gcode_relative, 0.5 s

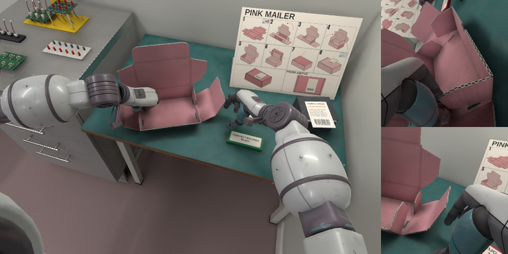R 657 -390 54, 8 46 -89, 94 27 23, 34, tips 22 21 154, 21 96 154, 9 54 93. L 647 -74 24, 35 26 -90, -57 82 1, 0, tips 18 -47 152, 25 -64 155, 9 -56 79. Base. Camera 103 -372 740, 56 12 -82, 21 -98 0

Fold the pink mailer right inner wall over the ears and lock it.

T1 G91 G1 X-26.3 Y47.3 Z6.9 A-6.0 B-0.7 C-6.8 S33.9
T1 M100 (index) 0.1 -1.0 0.0
T2 G91 G1 X0.0 Y-0.7 Z-2.7
